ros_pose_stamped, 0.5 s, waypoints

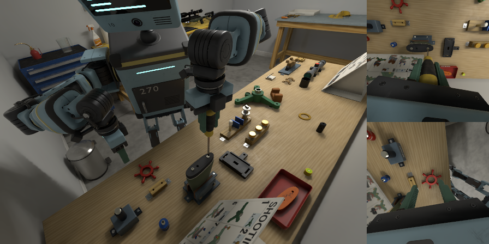R 458 -189 182, 0 0 -100, -90 -43 1, 52. L 544 97 301, 0 -1 -100, -25 97 -1, 29. Base. Camera 874 -31 619, -75 13 -65, 25 96 -9
right_pose: {position: {x: 0.4580, y: -0.1889, z: 0.1817}, orientation: {x: 0.846, y: -0.533, z: -0.001, w: 0.002}}
right_gripper: {position: 0.0522}
left_pose: {position: {x: 0.5438, y: 0.0975, z: 0.3005}, orientation: {x: -0.125, y: 0.992, z: -0.004, w: 0.001}}
left_gripper: {position: 0.0289}
base: {forward: 0.0000, left: 0.0000, turn_left: 0.000}

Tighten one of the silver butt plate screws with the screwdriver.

right_pose: {position: {x: 0.4580, y: -0.1889, z: 0.1816}, orientation: {x: 0.846, y: -0.533, z: -0.001, w: 0.002}}
left_pose: {position: {x: 0.5433, y: 0.0969, z: 0.2947}, orientation: {x: -0.628, y: 0.778, z: -0.004, w: -0.004}}
left_gripper: {position: 0.0003}
base: {forward: 0.0000, left: -0.0001, turn_left: 0.000}
